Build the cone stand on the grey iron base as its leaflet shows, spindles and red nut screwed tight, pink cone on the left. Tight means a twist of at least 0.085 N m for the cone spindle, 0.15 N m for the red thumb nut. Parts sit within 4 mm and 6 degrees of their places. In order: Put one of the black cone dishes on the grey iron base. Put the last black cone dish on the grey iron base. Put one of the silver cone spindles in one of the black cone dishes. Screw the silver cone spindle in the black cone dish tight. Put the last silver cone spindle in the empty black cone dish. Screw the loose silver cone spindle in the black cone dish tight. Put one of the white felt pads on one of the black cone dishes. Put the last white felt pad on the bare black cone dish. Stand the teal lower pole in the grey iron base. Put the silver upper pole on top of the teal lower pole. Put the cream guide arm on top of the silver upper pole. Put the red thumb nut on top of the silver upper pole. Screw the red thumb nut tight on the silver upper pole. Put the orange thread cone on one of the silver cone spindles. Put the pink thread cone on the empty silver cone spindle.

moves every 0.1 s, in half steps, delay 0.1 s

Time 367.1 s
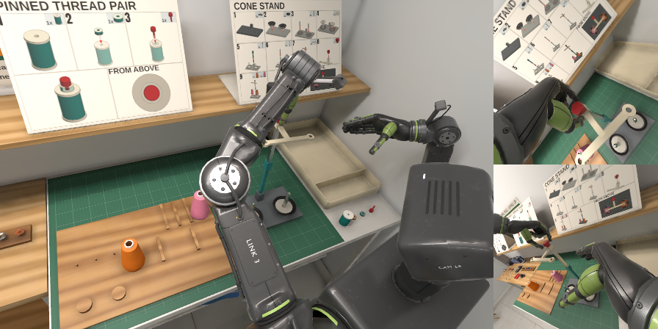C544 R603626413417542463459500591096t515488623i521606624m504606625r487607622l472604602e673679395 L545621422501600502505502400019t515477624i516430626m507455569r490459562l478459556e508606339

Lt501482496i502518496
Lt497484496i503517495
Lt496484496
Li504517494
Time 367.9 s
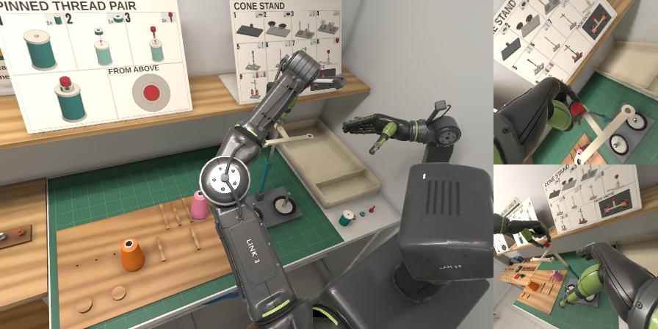C544 R603626413417542463459500591096t515488623i521606624m504606625r487607622l472604602e673679395 L545621423501600502505502400011t508472624i521436626m507455569r490459562l478459556e508606339

Lt503480497i499518494
Li496518494
Lt497501500i503500500
Lt496504500i504497500
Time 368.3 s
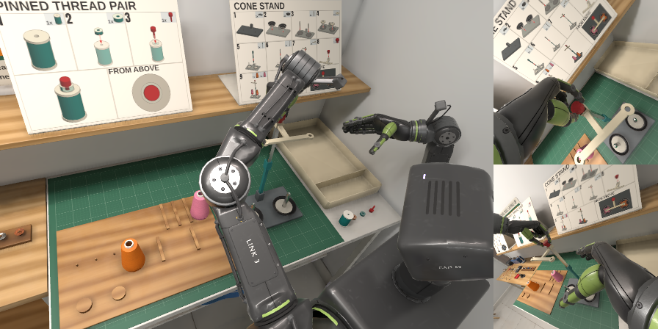C544 R603626413417542463459500591096t515488623i521606624m504606625r487607622l472604602e673679395 L545621422501600502505502400001t500465624i530441625m507455569r490459562l478459556e508606339

Lt498505501i502496500
Lt504508500i496493500
Lt512509500i488491500
Lt517508500i484493500
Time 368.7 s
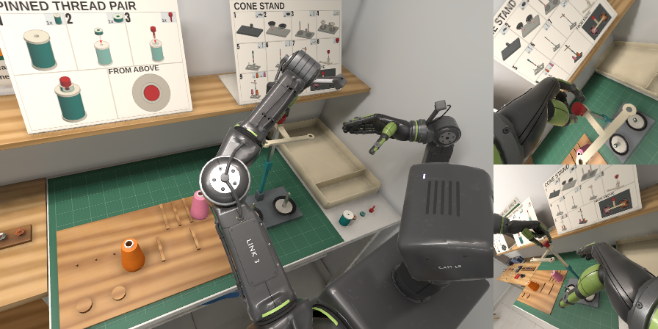C544 R603626414417542463459500591096t515488623i521606624m504606625r487607622l472604602e673679395 L545621423501600502505502400009t498470624i532437625m507455569r490459562l478459556e508606339

Lt514504500i487497500
Lt508495499i494506499
Lt503486497i499514497
Lt501482496i502518496
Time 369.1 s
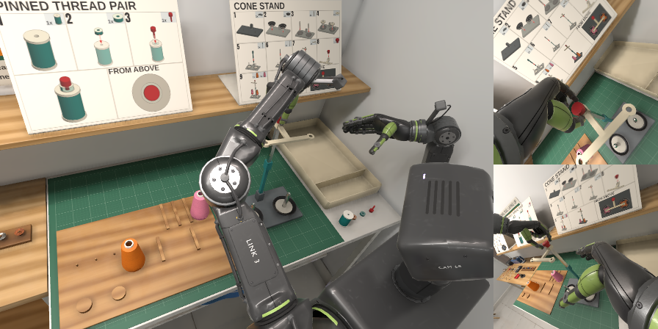C544 R603626413417542463459500591096t515488623i521606624m504606625r487607622l472604602e673679395 L545621422501600502505502400017t516476624i515431625m507455569r490459562l478459556e508606339

Lt497484496i502517496
Lt497484496i503517495
Lt497484496i504517495
Lt497482496i505517495
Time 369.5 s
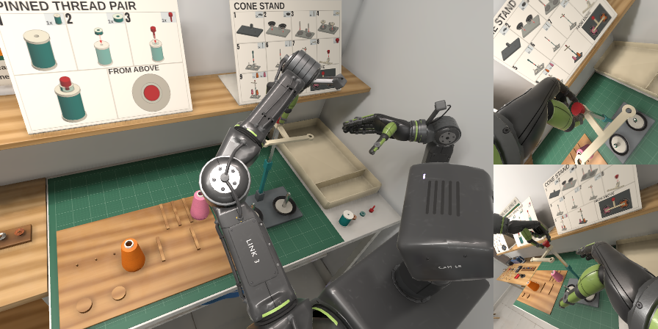C544 R603626413417542463459500591096t515488623i521606624m504606625r487607622l472604602e673679395 L545621422501600502505502400013t514473624i515434625m507455569r490459562l478459556e508606339

Lt498481496i505518495
Lt499480496i504518494
Lt501480496i502519494
Lt503480497
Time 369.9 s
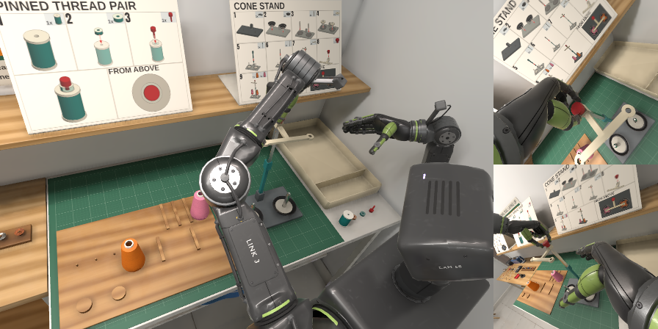C544 R603626413417542463459500591096t515488623i521606624m504606625r487607622l472604602e673679395 L545621422501600502505502400010t506471624i523436626m507455569r490459562l478459556e508606339

Lt504481497i497518495
Lt497498500i504502500
Lt496502500i506500500
L499500497t496503500i504498500
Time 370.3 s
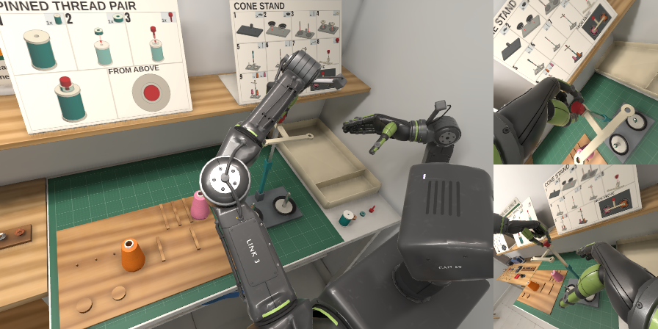C544 R603626413417542463459500591096t515488623i521606624m504606625r487607622l472604602e673679395 L545621422501600502505502400003t500466624i529440626m507455569r490459562l478459556e508606339

Lt501505500i499495500
Lt509508500i491492500
Lt516509500i485492500
Lt517506500i485494500
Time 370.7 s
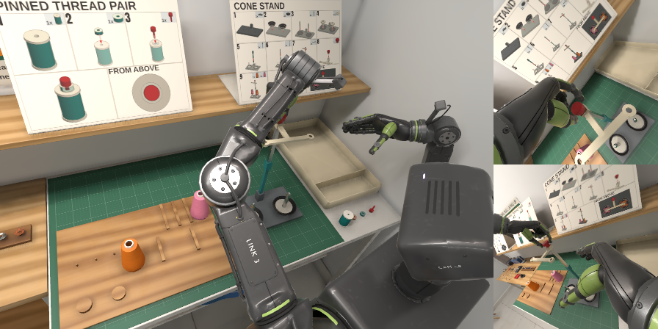C544 R603626414417542463459500591096t515488623i521606624m504606625r487607622l472604602e673679395 L545621423501600502505502400011t501471624i529435626m507455569r490459562l478459556e508606339

Lt511499499i491502499
Lt505489498i498511498
Lt501483496i501518496
Lt497483497i502517496
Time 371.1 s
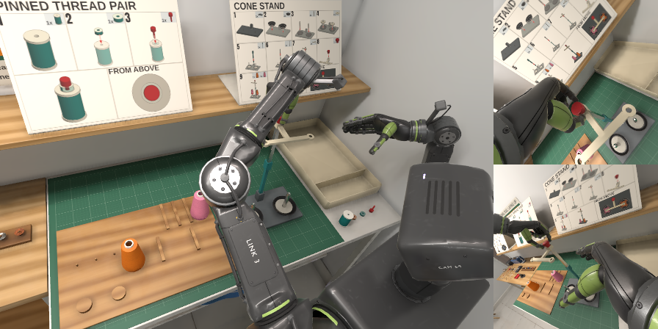C544 R603626413417542463459500591096t515488623i521606624m504606625r487607622l472604602e673679395 L545621422501600502505502400015t517474624i515433625m507455569r490459562l478459556e508606339

hold
Lt497484496i504517495
Lt497483496i505518495
Lt496482495i505518494
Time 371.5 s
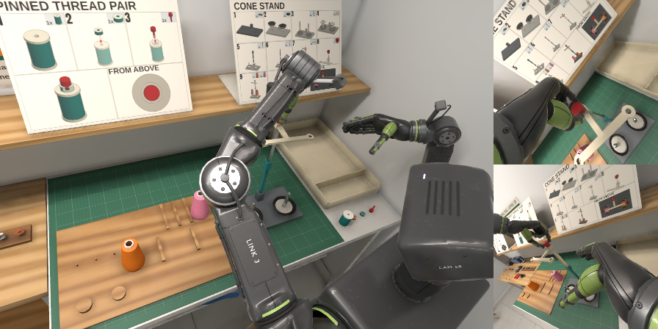C544 R603626413417542463459500591096t515488623i521606624m504606625r487607622l472604602e673679395 L545621422501600502505502400012t515472624i515434626m507455569r490459562l478459556e508606339

Lt496481496i504519494
Lt498480496i503519494
Lt499479497i501519495
Li499519495
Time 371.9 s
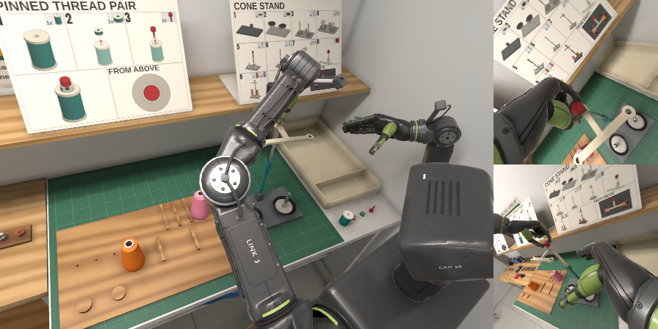C544 R603626413417542463459500591096t515488623i521606624m504606625r487607622l472604602e673679395 L545621422501600502505502400010t508470625i524436626m507455569r490459562l478459556e508606339

Lt504485498i498515496
Lt501493499i500507498
Lt492507501i507490503
Lt489510500i509487503
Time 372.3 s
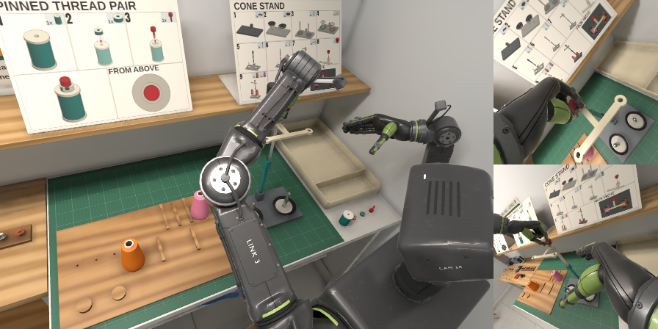C544 R603626413417542463459500591096t515488623i521606624m504606625r487607622l472604602e673679395 L545621422501600501505501400000t507459624i525451622m507455569r490459562l478459556e508606339

Lt494511500i504487502
Lt504511500i495489501
Lt512510500i487491500
Lt515507500i485494500
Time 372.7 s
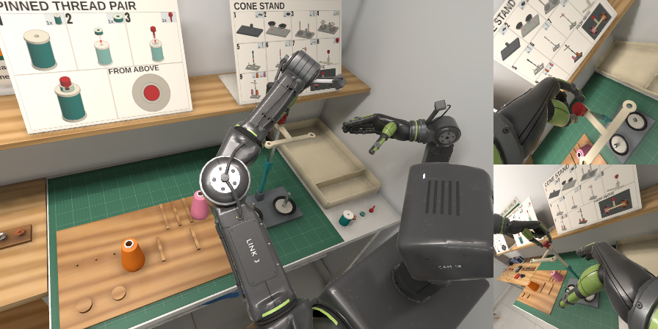C544 R603626414417542463459500591096t515488623i521606624m504606625r487607622l472604602e673679395 L545621423501600502505501400010t500471624i531435625m507455569r490459562l478459556e508606339

Lt499499500i501501500
Lt503500500i498499500m500501503r500500502l500500501
Lt504501500i496499500m500501505l500500502
Li493498500r500500502
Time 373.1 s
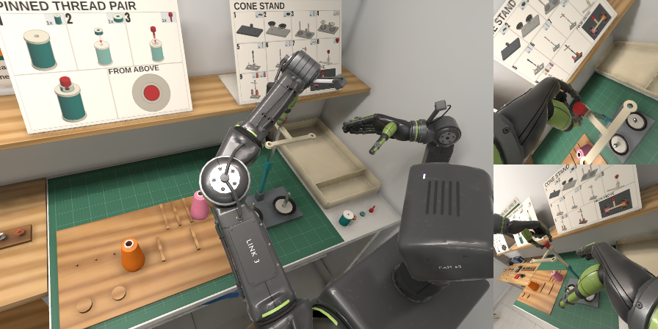C544 R603626413417542463459500591096t515488623i521606624m504606625r487607622l472604602e673679395 L545621422501600502505502400017t508475625i523431626m507456570r490459563l478459556e508606339

Lr500500502
Li498500500l500501501
Lt501501500i499499500r500501501
Lt500503500i499497500r500501501
Lt500503500l501500501
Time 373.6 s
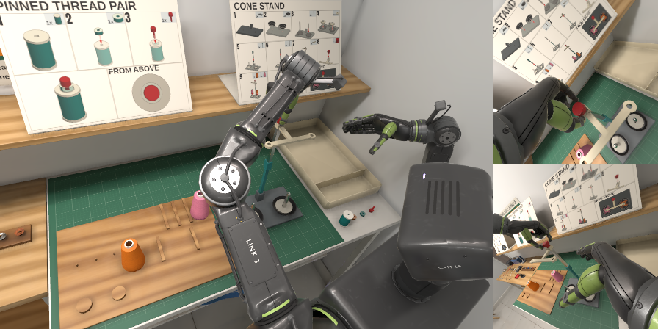C544 R603626413417542463459500591096t515488623i521606624m504606625r487607622l472604602e673679395 L545621423501600502505502400020t515478625i515429626m507456574r490459565l478460558e508606339

Ll501500501
hold
Ll500501500
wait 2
L503496492
L502496489
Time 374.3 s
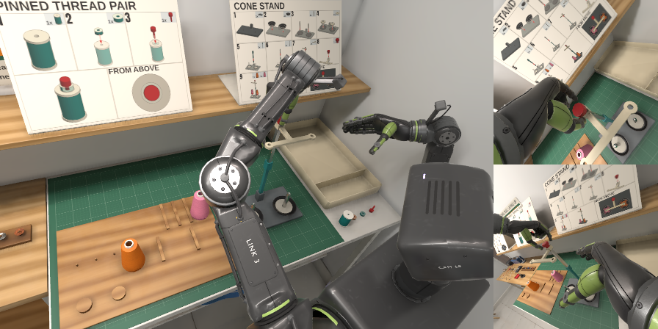C544 R603626413417542463459500591096t515488623i521606624m504606625r487607622l472604602e673679395 L545621423501600502505502400024t515480625i515426626m507456574r490460566l478461559e508606339

L501496491
hold
hold
Lt500493500i500507500
Lt500487500i500513500
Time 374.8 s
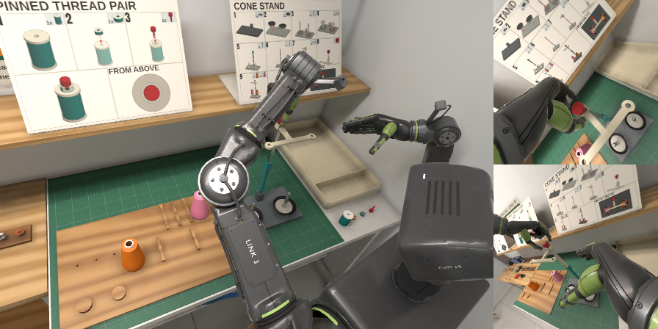C544 R603626413417542463459500591096t515488623i521606624m504606625r487607622l472604602e673679395 L546621422501600502505502400024t515480625i515426626m507456574r490460566l478461559e508606339

Lt500487500i501513500
Lt501496499i501505499
Lt502487496i503514495m500500498r500500498l501499499
Lt503477491i504524490m500500497r500500497l501500497
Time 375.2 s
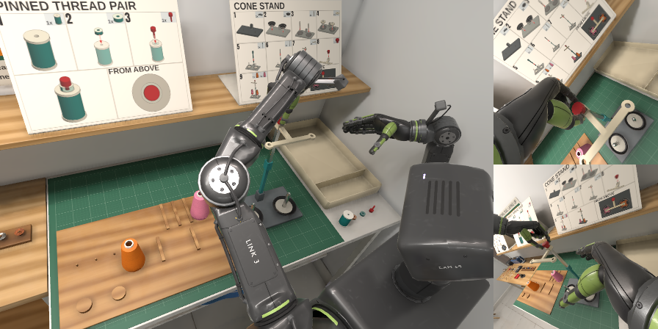C544 R603626413417542463459500591096t515488623i521606624m504606625r487607622l472604602e673679395 L546620422501600502505502400013t515474625i515433627m507456574r490460566l478461559e508606339

Lt503471489i504528488m500500497
Li504527489m500500497r500500497l501500497
Li501528489m500500497r500500497
Lt502472490i494528488m500500497r500500497l500500498
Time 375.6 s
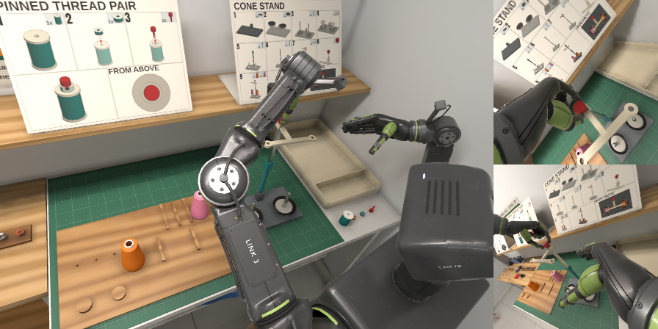C544 R603626414417542463459500591096t515488623i521606624m504606625r487607622l472604602e673679395 L546621422501600502505502400011t516472624i526436626m507456571r490460563l479461556e508606339

Lt504472490m500500497r500500497l500500498
hold
Lt504482495i501518494
Lt500497499i501503499m500500501r500500501l500500501
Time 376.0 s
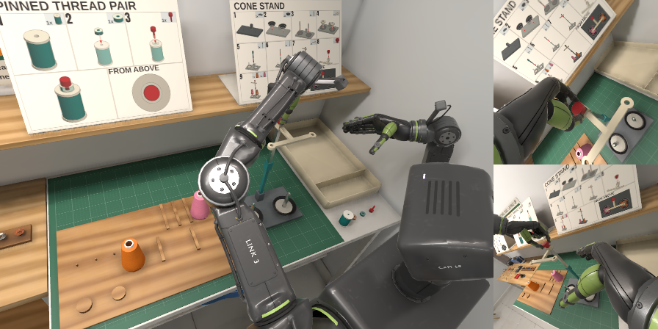C544 R603626413417542463459500591096t515488623i521606624m504606625r487607622l472604602e673679395 L546621422501600502505502400012t513472624i517435626m507456567r491460560l479461554e508606339

Lt499501500i501498500
Lt500503500i501496500
Lt500508500i501493500m500500502r500500501l500500501
Lt502509500i500492500m500500504r500500503l500500502
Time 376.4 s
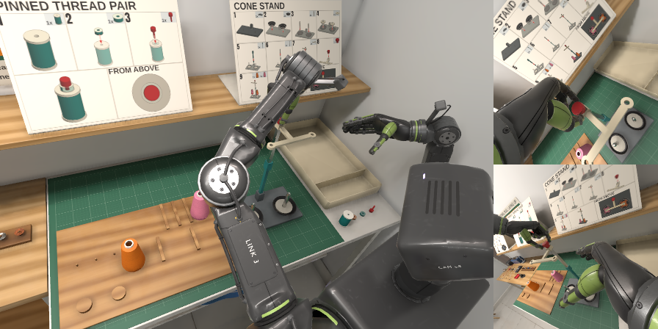C544 R603626413417542463459500591096t515488623i521606624m504606625r487607622l472604602e673679395 L546621422501600502505502400015t513474624i517432626m507456568r491460560l479461554e508606339

Lt502505500i499495500m500500504r500499504l500500503
Li498499500m500500504
Lr500500502
Lr499500502l500500502
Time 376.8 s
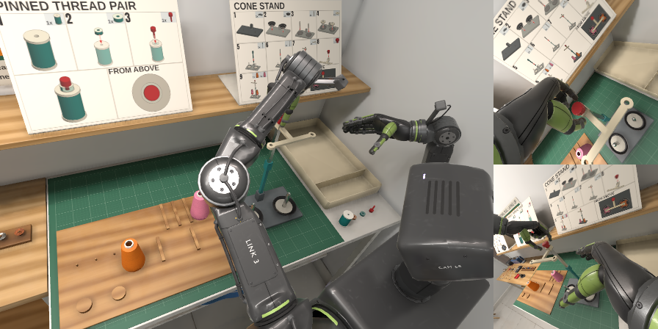C544 R603626413417542463459500591096t515488623i521606624m504606625r487607622l472604602e673679395 L546621422501600502505502400026t515481624i516425626m507456573r491460564l478461557e508606339

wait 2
Lt500491500i499510500
Lt500488500i500513500
Lt500489500i500513500
Lt500496500i500504499
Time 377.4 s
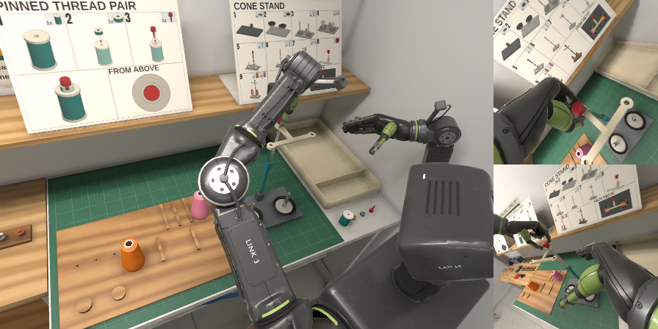C544 R603626413417542463459500591096t515488623i521606624m504606625r487607622l472604602e673679395 L546621422501600502505502400015t515475624i515433626m507456574r490460566l478461559e508606339

Lt501492497i502512496m499500499r500500499
Lt502481494i504521492m500500497r500500497l501500498
Lt503471490i505529488
Lt503471490m500500497r500500497l501499497
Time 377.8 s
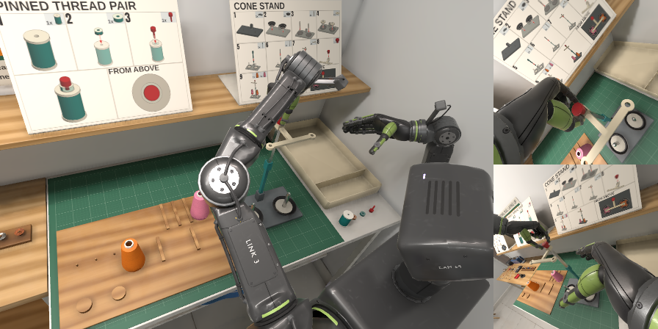C544 R603626413417542463459500591096t515488623i521606624m504606625r487607622l472604602e673679395 L546621422501600502505502400013t515475624i516436626m506456573r490460565l478461559e508606339

Lt503471490m500500497r500500497
Lt504472490i501528488m500500497l501499498
Lm500500497r500500497l500500498
hold
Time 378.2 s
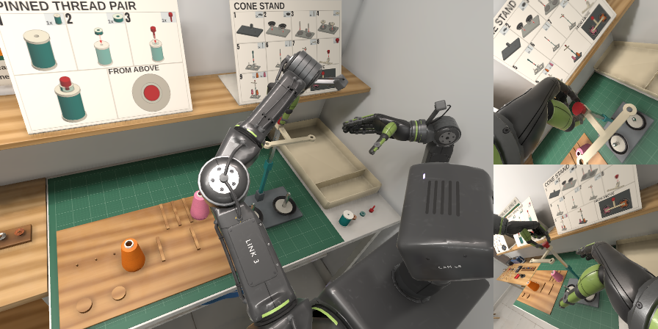C544 R603626414417542463459500591096t515488623i521606624m504606625r487607622l472604602e673679395 L546621422501600502505502400012t515473624i519436626m507456569r490460562l479460556e508606339

Lt505472490m500500497r500499497l500500498
hold
L499498497500506500500m500500497r500499497l500499498
L498498499500512500500
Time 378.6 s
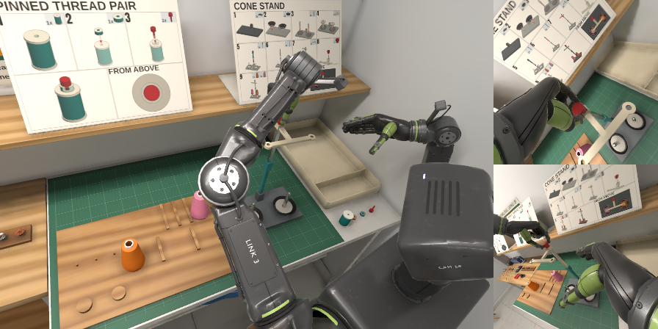C544 R603626413417542463459500591096t515488623i521606624m504606625r487607622l472604602e673679395 L546621422501600502505502400012t515473624i517436626m507456565r490459558l478460553e508606339

L496498500500516500500
L494498501500518500500t505471489m500499499r500499499l500499499
L496496502500518500500
L499496502500518500500
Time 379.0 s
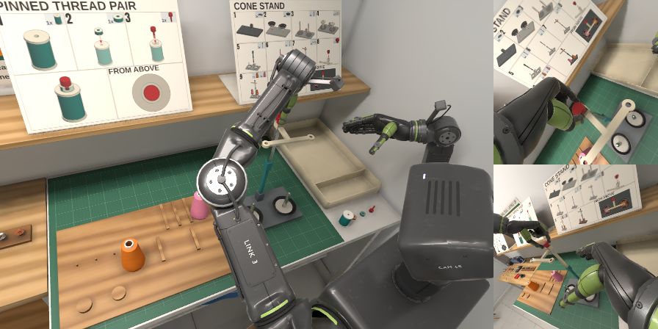C544 R603626413417542463459500591096t515488623i521606624m504606625r487607622l472604602e673679395 L545621422500600501493501400012t516473624i517436626m507456563r490459557l478459552e507607339

L498498499500518500500
L498498496500518500500
L500496496501518498500t501473490r500499499
L500496496501520498500
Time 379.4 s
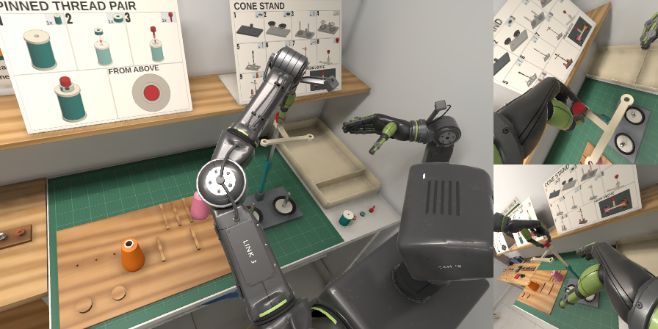C544 R603626414417542463459500591096t515488623i521606624m504606625r487607622l472604602e673679395 L545621423500600501480501402012t519473624i517436626m506455563r490458556l478458551e507609340

L499498497500520500500
L500498496500518500500
L500498496500518500500
L500498496500518500500t497473490e506494502
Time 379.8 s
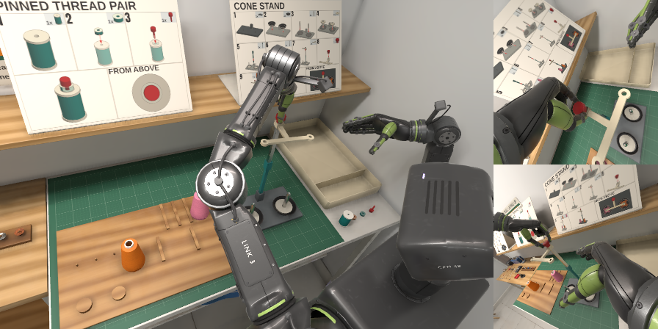C544 R603626414417542463459500591096t515488623i521606624m504606625r487607622l472604602e673679395 L545621423501600501466501406012t521473624i516436626m507455563r490457556l478458551e507610341

L502498497500516500500
L500496496500510500500
L500496496501508498500t494473490
L500498496501508498500
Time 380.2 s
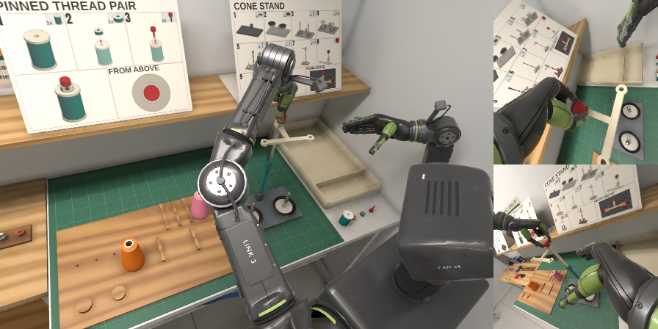C544 R603626413417542463459500591096t515488623i521606624m504606625r487607622l472604602e673679395 L545621423501600501456501410012t522473624i516436626m507455563r490457556l478458551e508610341

L500498496500508500500e504494500
L500496496500506500500
L500498496501498498500t492473490e502506504
L500498496501496498500
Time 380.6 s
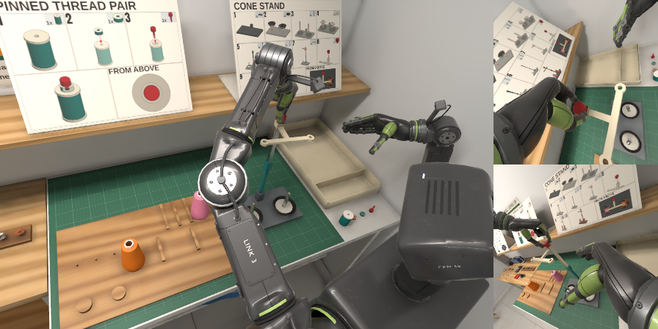C544 R603626413417542463459500591096t515488623i521606624m504606625r487607622l472604602e673679395 L545621423501600501452501412012t522473624i516436626m507455563r490457556l478458551e508609341

hold
hold
hold
L497498498500490500500t491479493i504524491
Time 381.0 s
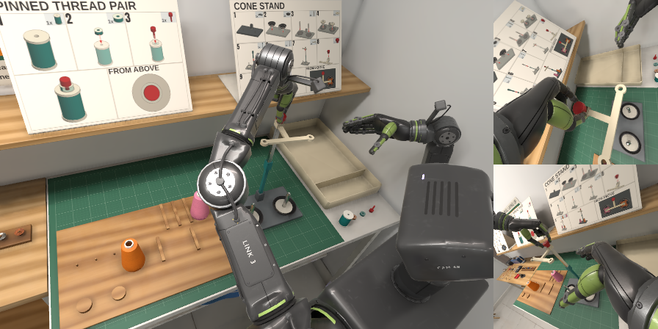C544 R603626413417542463459500591096t515488623i521606624m504606625r487607622l472604602e673679395 L545621423502600501454502411012t521473624i516436626m507455563r490457556l478458551e508610341

L496498500500478500500t490483495i503520493
L494498501502474501500t489486496i501517495
L494498501502474501500t490488496i499515495
L493498503500474500500t494489497i501513496
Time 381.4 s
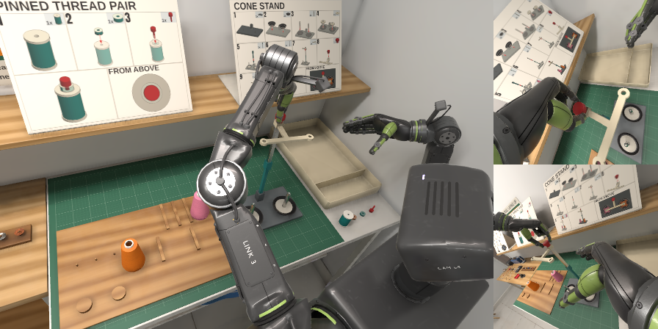C544 R603626413417542463459500591096t515488623i521606624m504606625r487607622l472604602e673679395 L545621424501600502467502406013t517474624i517436626m507455563r490457556l478458551e508609340

L493498503500474500500t496490497i502513496
L494498501500482500500t497491498i502511497
L494498501500490500500
L494498501t498491498i501509497
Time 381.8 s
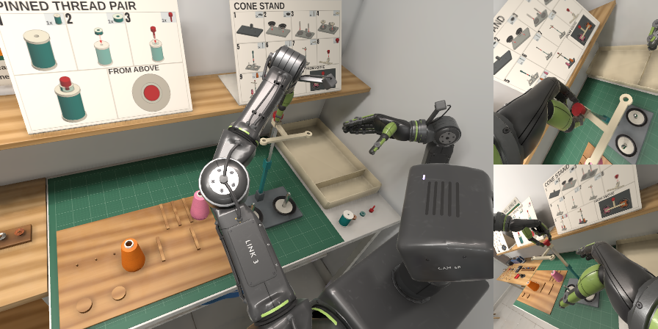C544 R603626413417542463459500591096t515488623i521606624m504606625r487607622l472604602e673679395 L544621425501600501485501401014t514475624i515436626m507455563r490457556l478458551e508607340

L496498502502498501500t498491498i501509498
Lr500500501
Lt498492498
Lm500500501
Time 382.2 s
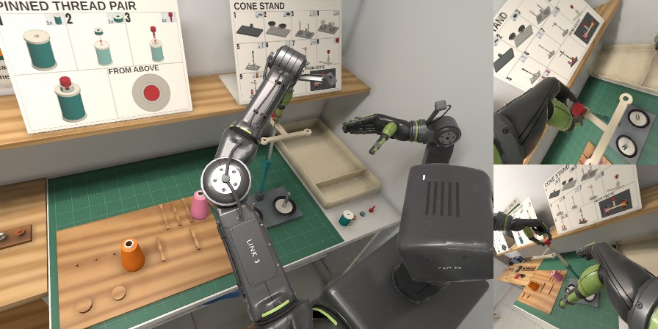C544 R603626413417542463459500591096t515488623i521606624m504606625r487607622l472604602e673679395 L543621426500600502488502401015t514475624i515436626m507455563r490457556l478458551e509607340

hold
Li502508498l501501501
L500498496t499492499
L503498492500498500500
L504498491
L504498491
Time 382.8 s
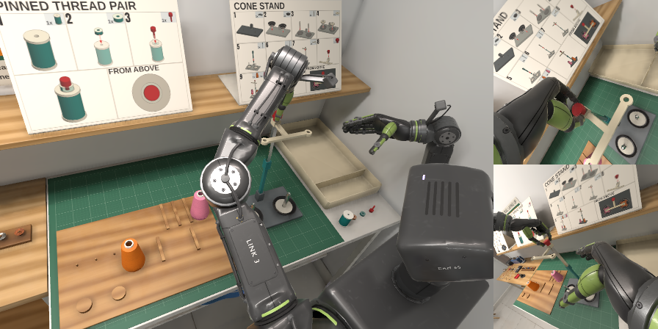C544 R603626413417542463459500591096t515488623i521606624m504606625r487607622l472604602e673679395 L543621425500600501489502401015t514475624i516436626m507455564r490457557l478459552e509607340

L503498492501498498500
L503498492
L504498491500498500500
L504498491
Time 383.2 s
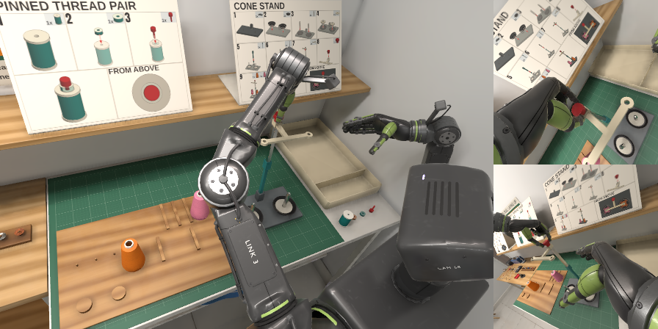C544 R603626413417542463459500591096t515488623i521606624m504606625r487607622l472604602e673679395 L544621424501600502490502401015t513475624i516436626m507455564r490457557l478459552e508607339

L504498491t501492498i500508498
L504498491
hold
hold
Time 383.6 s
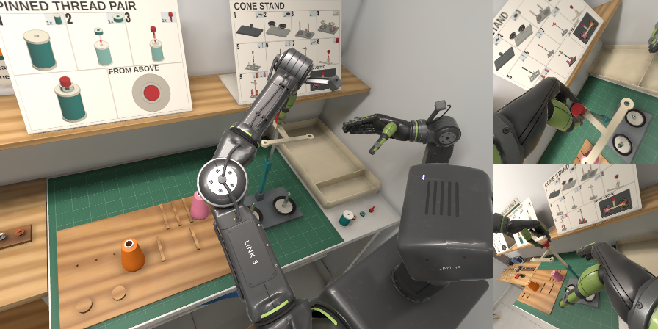C544 R603626413417542463459500591096t515488623i521606624m504606625r487607622l472604602e673679395 L545621423501600502490502400015t513475624i515436626m507455564r490457557l478459552e507607339

hold
L500498496500492500500
L500498496500484500500t502492499
L500498496502486501500
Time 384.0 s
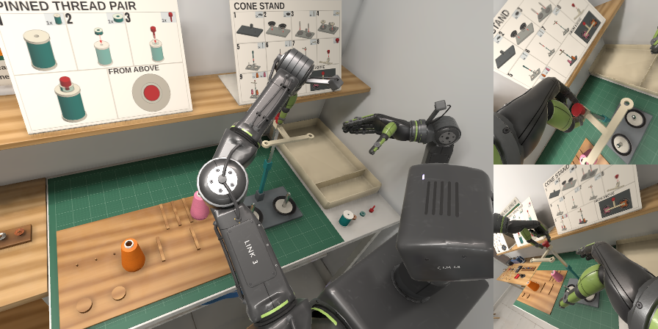C544 R603626413417542463459500591096t515488623i521606624m504606625r487607622l472604602e673679395 L545621423501600502494502400015t513475624i515436626m507455564r490457557l478459552e507607339

L500498496500492500500
L499498497500496500500
hold
hold
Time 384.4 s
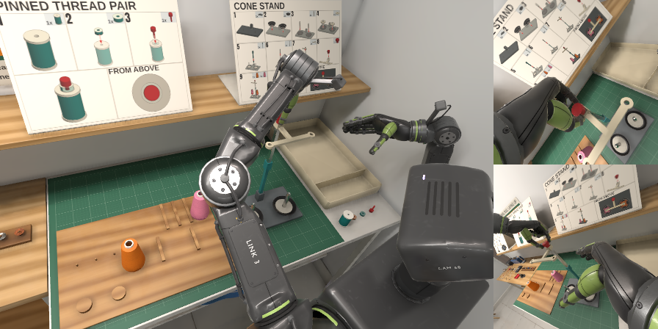C544 R603626413417542463459500591096t515488623i521606624m504606625r487607622l472604602e673679395 L545621423501600502500502400015t514475625i515436626m507455564r490457557l478459552e508606339

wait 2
L500498496t503491498i501507498e505522515
Le508540524
Le514544526
Le516542522
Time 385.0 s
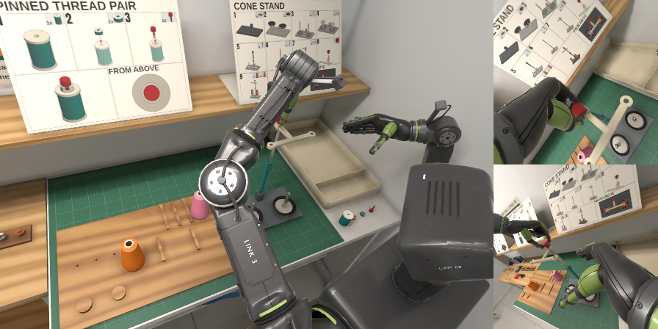C544 R603626413417542463459500591096t515488623i521606624m504606625r487607622l472604602e673679395 L545621422501600502500502400014t515475624i515435626m507455564r490457557l478459552e509610341

L500496496e521538523
Le525538523
Le530534524
Le527528517
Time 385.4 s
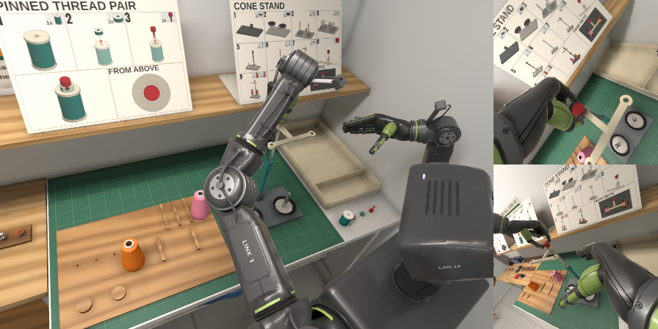C544 R603626414417542463459500591096t515488623i521606624m504606625r487607622l472604602e673679395 L545621423501600502500502400014t515475624i515435626m507455564r490457557l478459552e513619346

hold
hold
hold
hold
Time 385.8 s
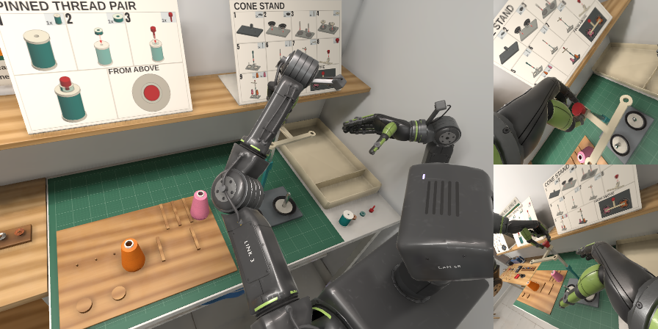C544 R603626413417542463459500591096t515488623i521606624m504606625r487607622l472604602e673679395 L545621423500600502500502400014t515475624i515435626m507455564r490457557l478459552e516623349

Lt500496499i500505499
Lt500499500i500501500
Lt500502500i500498500
Lt500504500i500496500
Lt500509500i500489500m500500502r500501502l500501501
Lt500514500i500483499m500499504r500500503l500501504
Lt500510500i500487499m500501507r500501504l500501503
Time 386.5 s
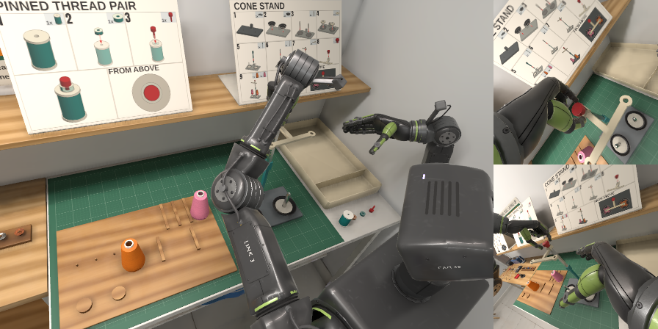C544 R603626413417542463459500591096t515488623i521606624m504606625r487607622l472604602e673679395 L545621422500600502500502400025t515481625i515427626m507455565r490458558l478459553e516623349

Lt500505500m500501507
Li500499500m500501506l500500502
Lr500502504
Le498492499
